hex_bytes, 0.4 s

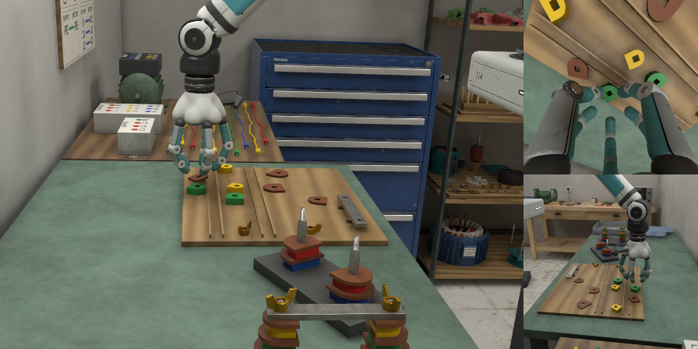R -112 377 1227, 0 100 -1, -20 -1 -98, 46, tips 0 -30 147, 29 -10 146, 18 26 147, -19 25 147, -30 -10 147. Base. Camera 451, 1 31 95, 100 -4 0

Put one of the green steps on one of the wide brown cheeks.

7F980998880380181CB6F800800800800800800800800800800800800800800800800800800
